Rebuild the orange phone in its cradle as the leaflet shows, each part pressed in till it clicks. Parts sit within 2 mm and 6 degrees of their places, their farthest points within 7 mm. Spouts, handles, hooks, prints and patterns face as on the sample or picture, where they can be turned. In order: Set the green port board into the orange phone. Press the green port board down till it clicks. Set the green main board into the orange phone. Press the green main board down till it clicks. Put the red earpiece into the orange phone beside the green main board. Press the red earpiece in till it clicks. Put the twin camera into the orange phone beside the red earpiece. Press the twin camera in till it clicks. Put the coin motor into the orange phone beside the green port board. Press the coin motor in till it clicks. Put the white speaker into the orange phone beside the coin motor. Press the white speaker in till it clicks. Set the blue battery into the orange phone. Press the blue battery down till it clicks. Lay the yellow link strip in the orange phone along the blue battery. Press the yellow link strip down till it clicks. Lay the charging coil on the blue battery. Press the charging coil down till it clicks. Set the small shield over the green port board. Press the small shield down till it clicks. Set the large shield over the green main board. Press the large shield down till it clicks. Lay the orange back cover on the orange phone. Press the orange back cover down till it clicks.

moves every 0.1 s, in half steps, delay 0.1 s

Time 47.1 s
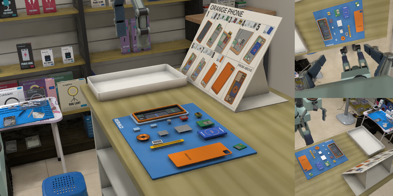C521 R487547467500600499537499407138e410463428

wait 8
R502500500
R508506497
R517512494500498500460
R535524490500498500460
R555536486500496500460
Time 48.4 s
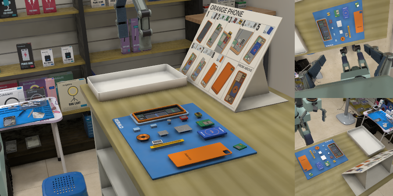C521 R489548466500600499537499407137e411463429

R569548484500494500460
R576556480500494498460
R580558479500494498460
R580558479500494498500
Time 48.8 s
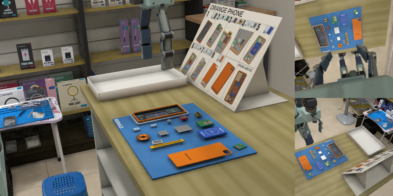C521 R503558463499600499541500409089e423467436

R580558479502494498500
R580560479502494498500
R578560479500494498500
R580560479500494498500
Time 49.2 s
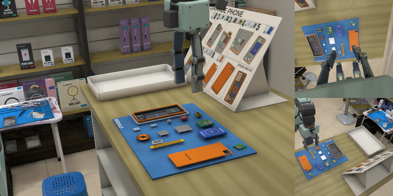C521 R520571458499600500545500411064e439475442

R580558479500494498500
R576558480500494498500
R569558482
R561558485502496498500
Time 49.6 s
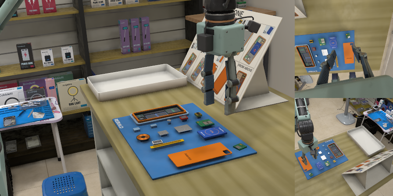C521 R538584454499600499549500413064e456487444

R543548489
R525540493500498498500
R510532499
R502526502
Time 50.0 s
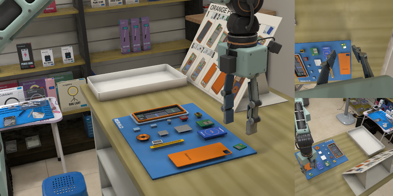C521 R548595451499600500551500414064e466496443

R500514502
R500506500
R500504500
hold
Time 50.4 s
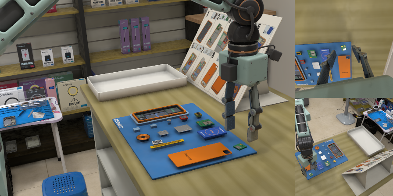C521 R548599451500600499551500414064e467498444

hold
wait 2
R500502500500500500468
R498504500
R498508500500498500500
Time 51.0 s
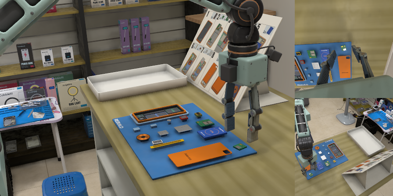C521 R548599451500600499551500414063e467498444

R498510500
R498512500
R500512500
R500516502
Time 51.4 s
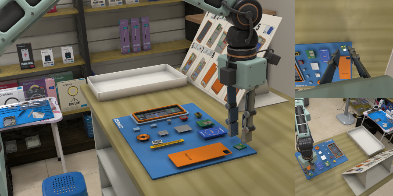C521 R548602451500600499552500415032e467498444

R500520500
R500520500
R500516500
R500512500
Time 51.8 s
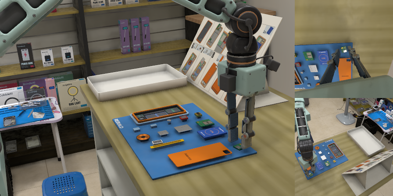C521 R548606451500600499552500415032e468500444

R500510500
R500506500
R500504500
hold
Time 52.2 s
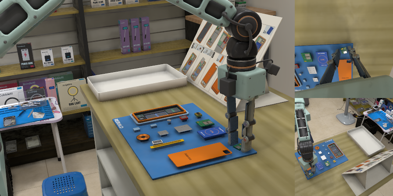C521 R548607451500600500552500415032e469500444

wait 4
R502504500500498500500
R502504500500498500490
R502504500500500500490
R502504500500500500490
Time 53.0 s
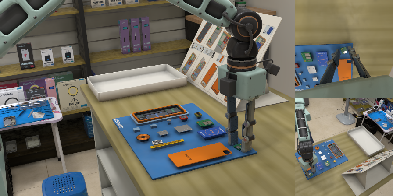C521 R548607451500600500553500415032e469501444

hold
hold
R500502502500500500492
hold
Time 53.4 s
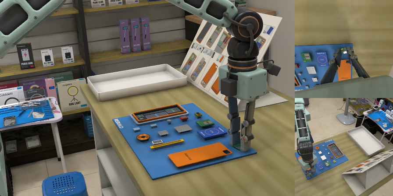C521 R548608451499600499553500415022e469501444

R498496502
R500488502502500500496
R500480500
R500476500
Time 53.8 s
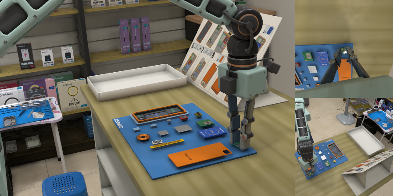C521 R548606451500600500553500415021e469500444

R493480507
R483486514498502500500
R469488528498504500500
R454488541500504500500
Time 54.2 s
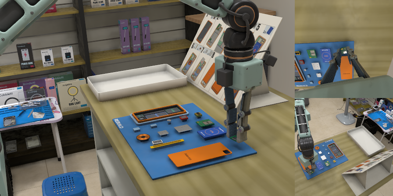C521 R545602454500600500552500414021e466497444

R441490553500506500500e455464529
R432492558500508500500e451466531
R430492562500508500500e451468528
R430492560500506502500
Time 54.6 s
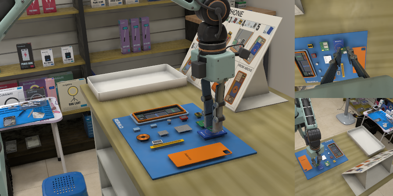C521 R532600465500600500547500412021e457490450

R428496562500506502500
R428498562500508502500
R428500562500508502500
R430500562500508502500
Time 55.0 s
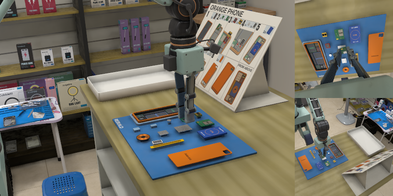C521 R516599479500600500542500409021e446484455

R430502562500506500500
R428504562500506500500
R428506562500508502500
R432508560500508502500
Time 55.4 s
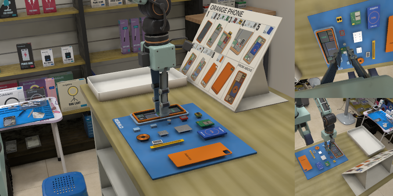C521 R501600492500600499537499407021e437480459

R440508555
R447510546502504502500
R463510532502504502500
R480510518
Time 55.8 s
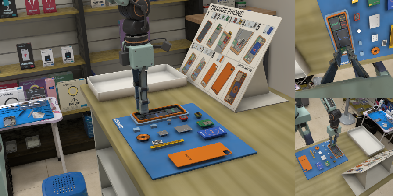C521 R488602503500600500533500406021e431479463

R491508507500502500500
R498508502
R500506500
R500504500
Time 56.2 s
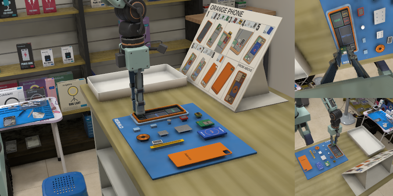C521 R486604505500600500532500405021e430480464

hold
R500502500
hold
hold
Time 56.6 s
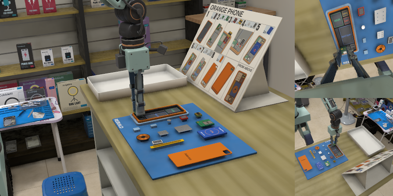C521 R486604505500600500532500405021e430480464

hold
R500500498
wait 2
R500502500
hold
R500500500500498500510
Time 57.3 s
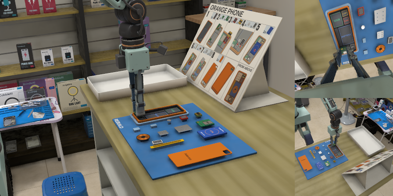C521 R486604505500600500532500405021e430480464

R500500500500498500506
hold
hold
R500500500500500500473
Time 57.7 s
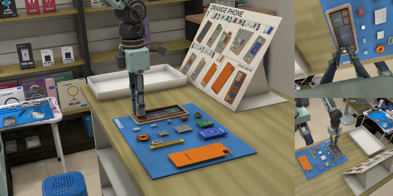C521 R486604505500600500533500406027e430480464

hold
R502500500
R504500502
R506500501
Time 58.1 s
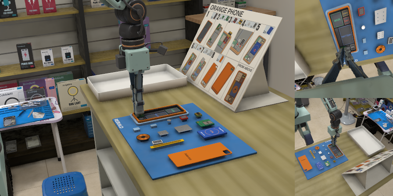C521 R486604505500600500533500406000e430480464

hold
R502500500
R502506500
R500512500
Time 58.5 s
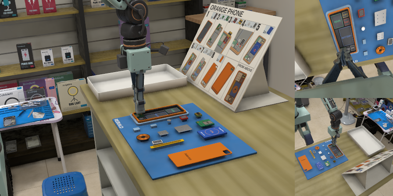C521 R487604505500600500533500406000e431481465

R500516500
R500518502
R502522502
R502530502
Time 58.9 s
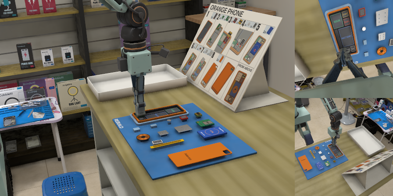C521 R487606505500600500533500406000e432482466

R502536504
R502540504
hold
R502538502
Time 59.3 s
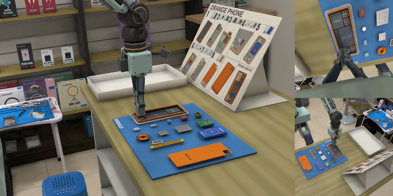C521 R487607505499600500533500406000e433482466

R500522502
R500506500
R500502500
R500504500500500498500
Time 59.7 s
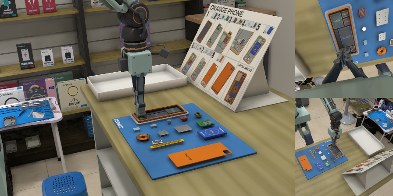C521 R487606505499600500533500406000e432482465

hold
hold
R500492500
R500480500
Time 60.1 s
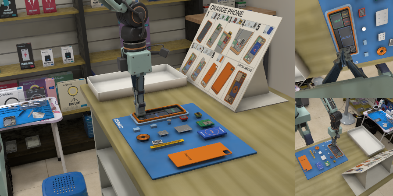C521 R487606505500600500533500406000e432482466

R508478497
R519482492500500500540e500498500
R538488482500500500540
R554488474500500500540
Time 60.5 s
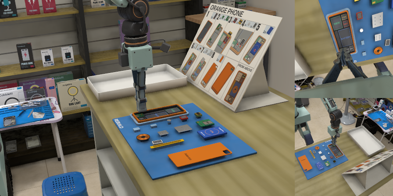C521 R489602504500600500533500406000e431480464

R569490466500500500534
R578492463500500500500
R582496461
R582500461
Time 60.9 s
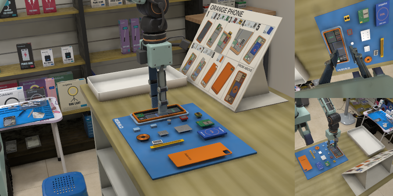C521 R504600497500600500533500406044e438483463

R580502461
R578504461
R571508466
R561510471
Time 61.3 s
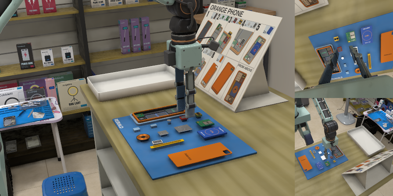C521 R521600489499600500533500406044e449489461

R542510479
R525510487
R512510497
R504506500
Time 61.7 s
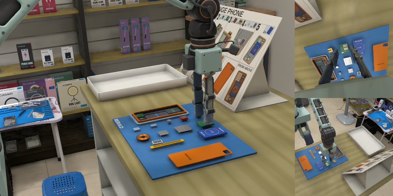C521 R531602484499600500533500406044e456495460

R500504500
hold
hold
hold
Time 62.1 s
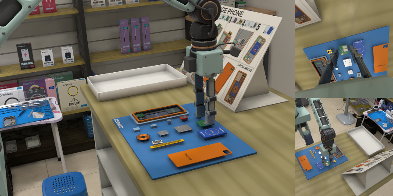C521 R532603484500600500533500406044e457495460

hold
R500504500
R500508500
R500512500
R500512500
R500510500
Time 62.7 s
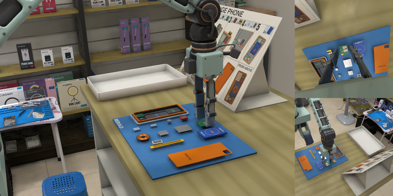C521 R532605484500600500533500406044e457496460

hold
hold
R500500500500500500486
hold
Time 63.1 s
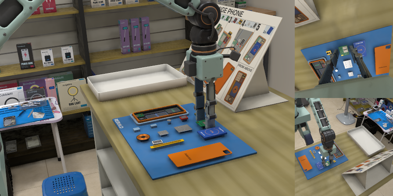C521 R532606484500600500533500406044e457496460

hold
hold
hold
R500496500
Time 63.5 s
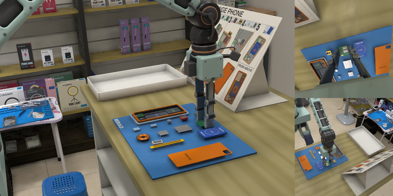C521 R532606484500600500533500406033e457496460

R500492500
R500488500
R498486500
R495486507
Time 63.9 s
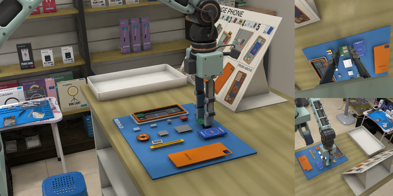C521 R532604484500600500533500406033e457496460

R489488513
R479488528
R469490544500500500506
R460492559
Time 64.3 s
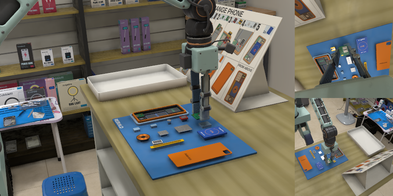C521 R528601488500600500533500406034e454494461

R457496563
R455498565
R457502563
R460504557
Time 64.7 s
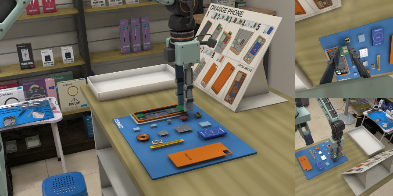C521 R519601502500600499533499406033e449493466

R463506550
R474508535
R486510520
R495510509
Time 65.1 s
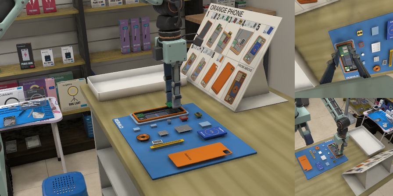C521 R512602512500600499533499406033e445493470

R498508502
R500506500
hold
R500502500
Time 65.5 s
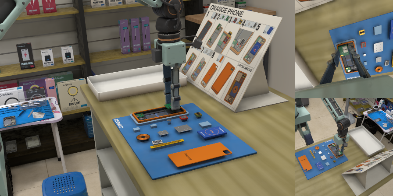C521 R512604512500600500533500406033e445494471

hold
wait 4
R502502500500502500500
hold
hold
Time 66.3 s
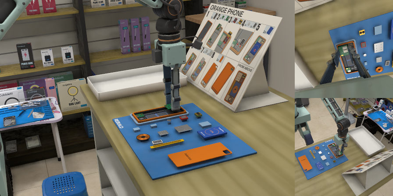C521 R512604512500600500532500405033e445494471

hold
R500500500500500500510
R500500500500500500506
hold
hold
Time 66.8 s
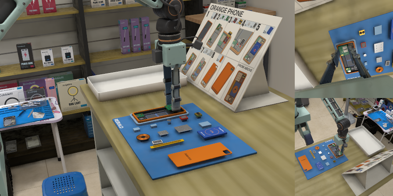C521 R512604512500600500532500405039e445494471

R500500500500500500461
R498500500
R496500502
R494500503
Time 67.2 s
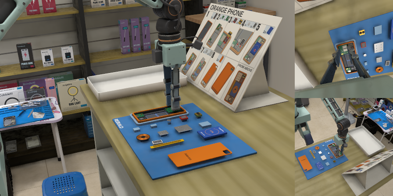C521 R512604512500600500532500405022e445494471

R494500503
R496500502e493502507
R498502502
R498508502
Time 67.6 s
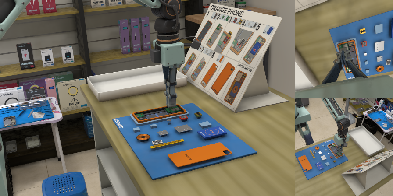C521 R511604513500600500532500405000e444494472

R500512500
R500516500
R500518500
R500526502
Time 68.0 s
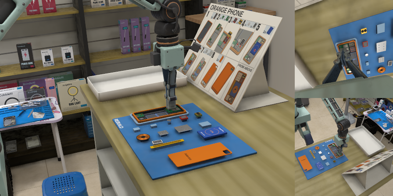C521 R511606513500600500532500405000e444495473

R502536502
R502542502
R502548502
R502548502
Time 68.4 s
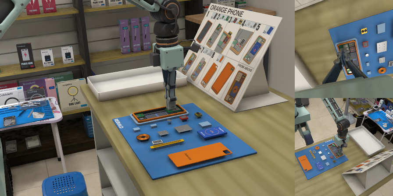C521 R511607513501600500532500405000e445495473

R502544502
R500524502
R500506500
R498502500
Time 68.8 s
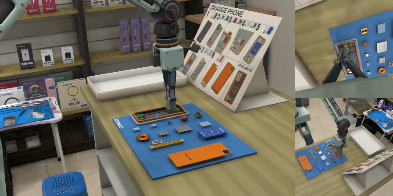C521 R511607513501600500532499405000e445495473

R498502500
hold
hold
R500492500
R500480500
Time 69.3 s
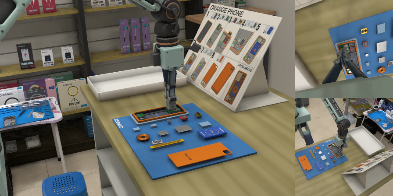C521 R511606513500600500532499405000e444495473

R502480498500506500500
R501488494500516500530
R505494487500530500500
R508494481500546500500
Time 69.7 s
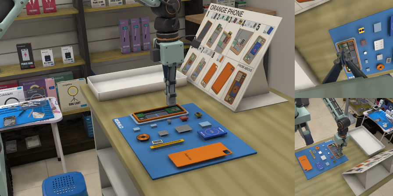C521 R511603512500600500527500404000e443493472

R509494475500558502500
R509494473500564502500
R511496471500568500500
R511498473500568500500
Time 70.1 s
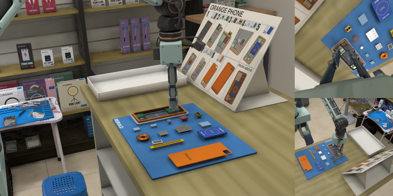C521 R513601507500600500485500401030e443493472

R513498470500570500500
R513500470500570500500
R509502473500568500500
R509504473500566500500
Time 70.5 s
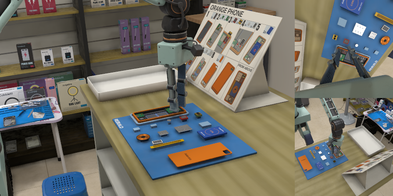C521 R515601501500600500437500422030e442493473

R509504475500562500500e496508515
R510506477500554500500
R504506485500536500500
R503506492500520500500
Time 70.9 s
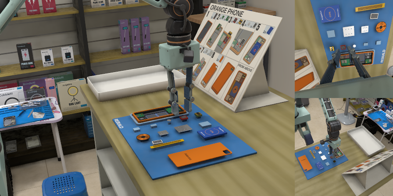C521 R517602496500600500409500459030e441494475

R502506498500508500500
hold
R500502500
R500502500
